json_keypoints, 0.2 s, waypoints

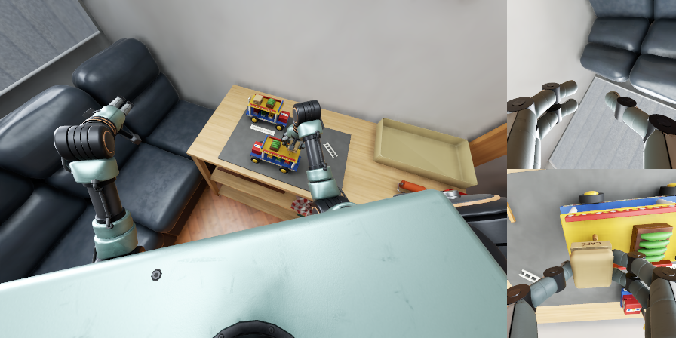R 509 -282 943, 15 -11 -98, 58 81 0, 37, tips 0 -27 144, 12 28 146, -12 28 146. L 592 313 1182, 89 17 -43, -37 82 -44, 31, tips 0 24 145, 12 -24 147, -12 -23 146. Base. Camera 116 -12 1563, 45 -10 -89, -21 -98 0
{"right": {"points": [490.6, -268.6, 1060.4, 492.5, -304.7, 942.4, 525.8, -258.4, 942.6], "thumb": [0.0, -26.6, 144.3], "index": [11.5, 27.6, 146.3], "middle": [-11.5, 27.6, 146.2]}, "left": {"points": [485.9, 292.6, 1233.9, 583.1, 333.4, 1171.3, 601.7, 292.1, 1193.6], "thumb": [0.0, 24.1, 145.5], "index": [11.5, -23.8, 146.9], "middle": [-11.5, -23.3, 146.4]}, "base": [0.0, 0.0, 0.000]}

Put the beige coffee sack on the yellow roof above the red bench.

{"right": {"points": [491.9, -263.8, 1053.8, 499.6, -293.8, 935.9, 523.4, -258.1, 936.1], "thumb": [0.0, 9.5, 125.7], "index": [11.5, -4.5, 134.4], "middle": [-11.5, -4.5, 134.3]}, "left": {"points": [485.7, 292.5, 1234.6, 583.0, 332.4, 1171.5, 601.4, 291.2, 1194.0], "thumb": [0.0, 24.5, 145.7], "index": [11.5, -24.0, 147.7], "middle": [-11.5, -23.0, 146.3]}, "base": [0.3, 0.3, 0.000]}
